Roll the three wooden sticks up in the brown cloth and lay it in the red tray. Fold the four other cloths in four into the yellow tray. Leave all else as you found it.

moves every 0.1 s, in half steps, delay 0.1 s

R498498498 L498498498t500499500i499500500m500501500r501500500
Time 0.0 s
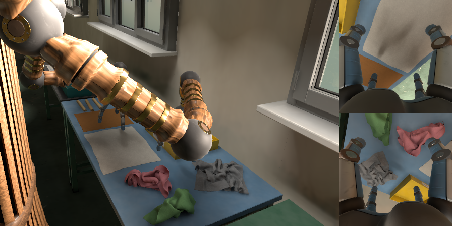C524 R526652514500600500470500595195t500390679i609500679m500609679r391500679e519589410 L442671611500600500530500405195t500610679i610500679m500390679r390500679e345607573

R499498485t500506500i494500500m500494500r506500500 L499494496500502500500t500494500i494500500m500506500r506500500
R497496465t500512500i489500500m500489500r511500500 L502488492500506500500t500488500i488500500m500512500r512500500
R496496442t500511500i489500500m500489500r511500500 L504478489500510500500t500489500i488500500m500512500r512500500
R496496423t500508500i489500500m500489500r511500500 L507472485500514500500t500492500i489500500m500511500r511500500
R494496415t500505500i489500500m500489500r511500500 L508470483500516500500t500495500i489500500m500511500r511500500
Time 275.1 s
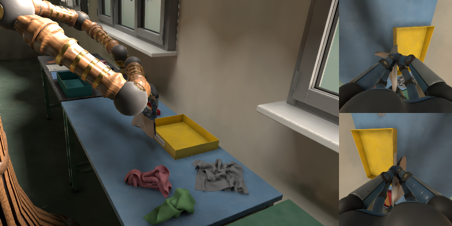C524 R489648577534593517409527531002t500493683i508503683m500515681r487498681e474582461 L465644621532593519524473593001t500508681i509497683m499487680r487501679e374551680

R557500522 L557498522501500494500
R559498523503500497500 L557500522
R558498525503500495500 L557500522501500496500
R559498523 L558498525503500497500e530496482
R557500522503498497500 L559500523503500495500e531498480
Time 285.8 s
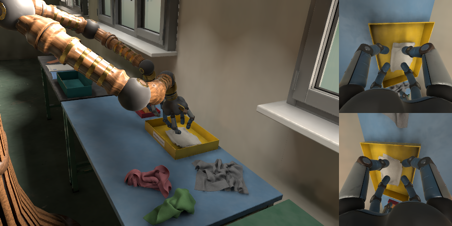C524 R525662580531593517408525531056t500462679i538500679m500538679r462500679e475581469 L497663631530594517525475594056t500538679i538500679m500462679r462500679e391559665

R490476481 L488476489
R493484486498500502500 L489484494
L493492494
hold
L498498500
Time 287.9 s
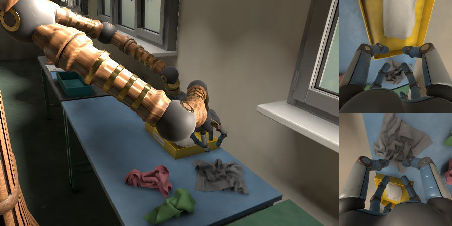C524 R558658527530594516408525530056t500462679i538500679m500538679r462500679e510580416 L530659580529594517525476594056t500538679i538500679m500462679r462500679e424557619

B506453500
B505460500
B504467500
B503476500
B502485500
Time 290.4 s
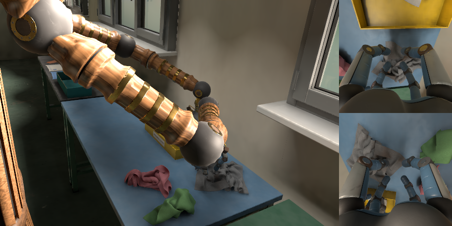C524 R551674506509599505403508523056t500462679i538500679m500538679r462500679e524586401 L551674556508600504528494596045t500534678i532500677m500468678r469500678e451565581

R475550501496496507500 L500550502497500505500t500495499i494500498m500507498r506500498
R482550500497496505500 L500548502499500504500t500501501i503500502m500497502r496500502
R484546501497498503500 L498546500499500504500r494500502
R490534500499500504500e495506522 L498536502500500502500
R492524498500500502500 L498524502
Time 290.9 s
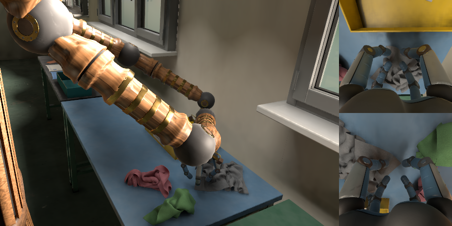C524 R545688507501600500402501520056t500462679i538500679m500538679r462500679e520591408 L551688556501600500528500596043t500532679i532500678m500469678r469500678e457572569

R496510499 L498510500500500500500
hold
R498498500
hold
hold
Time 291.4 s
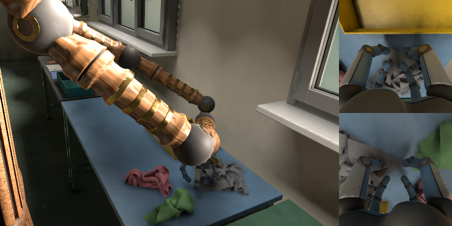C524 R544692507500600500402500520056t500462679i538500679m500538679r462500679e520591409 L551692556500600500528500596047t500534679i534500679m500467679r466500679e458574566

R500504500 L496504501
R500512498 L496512501
R498516498 L496514501
R498516498 L496514501
R500514498 L496514499
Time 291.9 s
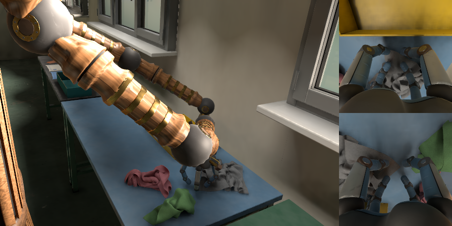C524 R544695506500600500402500520056t500462679i538500679m500538679r462500679e519592410 L551695557500600500528500596047t500534679i534500679m500467679r466500679e458575564

R500512498 L496512501
L496506501
R498500500 L496500499
hold
hold
hold
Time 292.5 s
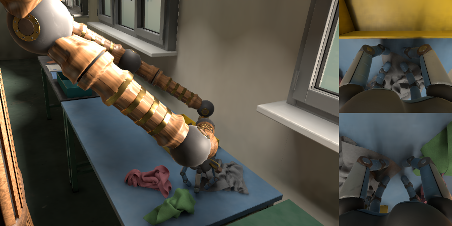C524 R545698506500600500402500520056t500462679i538500679m500538679r462500679e518593410 L551698557500600500528500596047t500534679i534500679m500467679r466500679e459577561

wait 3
R498500500
R498504500 L496500499
R496506499 L496502499
hold
L494500499
Lm500499500
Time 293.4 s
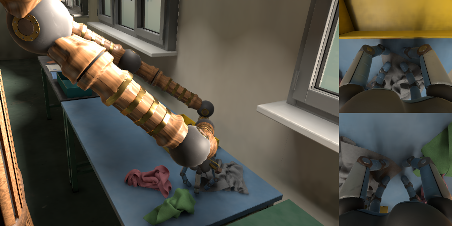C524 R545698506501600500402501520055t500463679i538500679m500538679r462500678e518594410 L551698557500600500528500596047t500534679i534500679m500467679r466500679e459577561

Rt500499500r500500501 L496500499
R496504499
L496502499
hold
R498504500 Lm500498501
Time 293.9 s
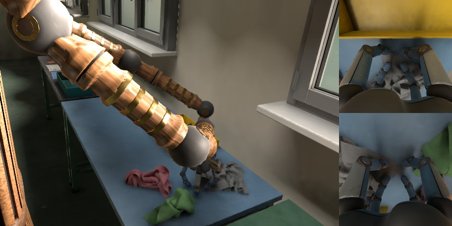C524 R545698506501600500402501520056t500462679i538500679m500538679r463500679e518594410 L551698557500600500528500596046t500533679i534500679m500467678r467500678e459577561

Lr499500501
Lt500501500
Rt500504500i495500500m500495500r505500500 Lt500495500i495500500m500504501r504500501
R498502500 L497500497
R500502502t500504500i495500500m500495500 Lt500494500i495500500m500505500r505500500
R502502502t500504500i494500500m500495500r504500500 L497502497t500494500i495500500m500505500r505500500
Rt500504501i495500500m500495500r504500501 Lt500495500i495500500m500505500r505500500
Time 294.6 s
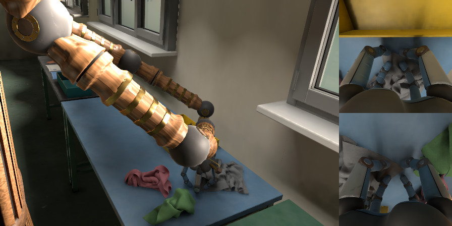C524 R545698506501600500402500520047t500467678i533500679m500533679r468500678e518594411 L551698556500600500529500596037t500528679i529500679m500471679r471500679e459577560

R500502502t500504501i495500500m500495500r504500501 L497500497t500495500i494500500m500504500r504499500
R502504502t500504500i494500500m500495500r504500500 Lt500495500i494500500m500505500r504499500
Rt500505500i494500500m500495500r505499500 L497502497t500495500i494500500r504500501
R500502500t500504500i494500500m500495500r504499500 L497502495t500494500i494500500m500504501r504500501
R502502502t500504501i494500500m500495500r504499501 Lt500494500i494500500m499504501r504500501
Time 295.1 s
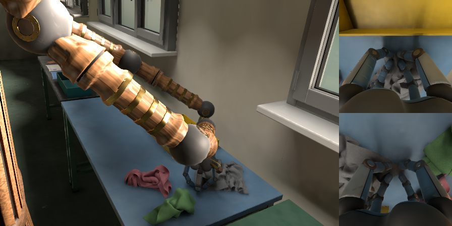C524 R546698507501600500402501520033t500474679i525500679m500526679r474501678e518593412 L552698556500600500528500596021t500520679i521500679m501479679r478500679e460577559

Rt500504500i494500499m500494499r504500500 L497502495t500494499i494500499m499505500r505500500
R502504500t500504500i494500499m500494499r504500500 Lt500494500i494500500m499505500r505499500
R502504500t500505500i494500500m500495500r505500500 L497502497t500495500i494500500m500505500r505499500
R500502502m500496500 L497500495t500494499i494500499m500505500r504499500
Rt500504501i495500500m500495500r504499501 Lt500493499i498500499m500506500r506500500
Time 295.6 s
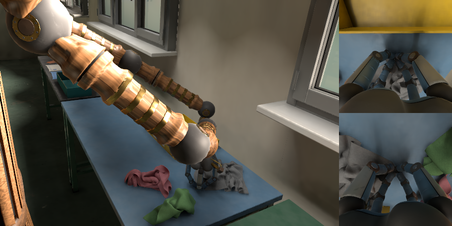C524 R547698508500600500402500520017t500482678i517500679m500519679r481501678e518593413 L552698555500600500528500596008t500513680i515500680m500485679r485500679e460577559

R500504500t500504500i494500499m500494499r505499500 Lt500497498m500502499r506500499
Rt500505500i493500499m500494499r506499500 Lt500497498r507499499
Rt500501499i497500498m501493499r507499499 Lt500496498i495500498m499504498r507499500
R498504500t500504498i493500496m501494497r505499497 L494502499t500491497i491500496m499509496r507499496
Rt500508496i487500494m501488494r510500495 Lt500488494i486500493m499514493r511499492
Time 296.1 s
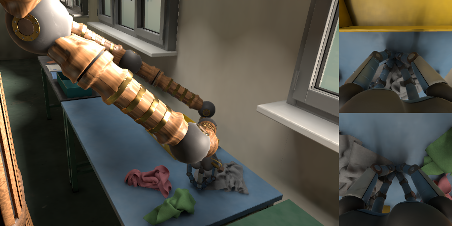C524 R547698508500600500402500520013t500484680i515500681m499517681r485500680e519593413 L553698555500600500528500596007t500512681i516500681m501485680r489501681e460577558

Rt500511494i483500491m501485491r513500492 Lt500487493i484501491m499517491r513499490
Rt500511495 Li484501491
Lr514499492
Ri485500492
R496504499m500487493 Lm500516492
hold
R496500499 L495498497
R498490500 L495488497
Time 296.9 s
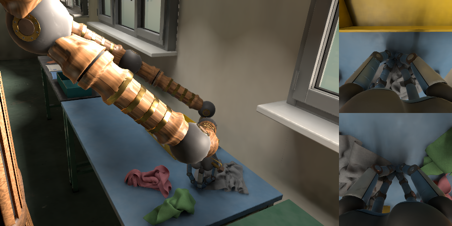C524 R547698508500600500402500520007t500487679i513500680m500514679r486499679e519593413 L552698555500600500528500596005t500511681i515499680m500486680r489501680e460577559

R498476500 L496474499
R498460498 L496458501
R499452496 L492448500
R497450497500498500500 L490448500
R499452496 L490452500500500498500
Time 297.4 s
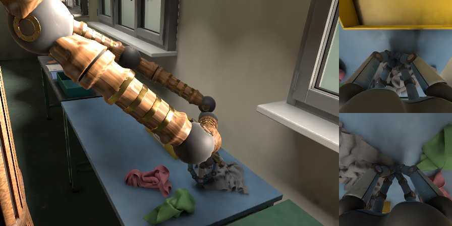C524 R547690507501600500402501520002t500489679i510500678m499510677r487501679e520591410 L552690555500600500528500596005t500511681i515499680m500486680r489501680e457574567

R504454491500496498500 L489454502501500496500e491478533
R507458485503494495500 L487456505501500496500e489476534
R511460478503492495500 L481458504503500497500
R516460475501494494500 L476460505503500495500
R518466475501494496500e513478476 L476466507
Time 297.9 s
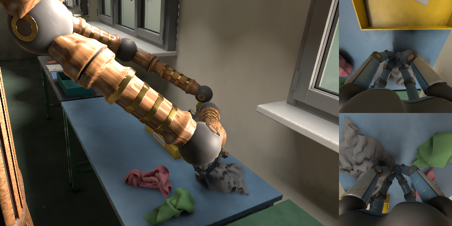C524 R549678504504600502401504515002t500489679i510500678m499510677r487501679e523587402 L549678556504600502528497596005t500511681i515499680m500486681r489501680e452567579

R513472476503494497500 L478472508501500496500
R512480482 L484480507
R507488487500498498500 L489486504
R503494495 L494494501500500500500
L496498499
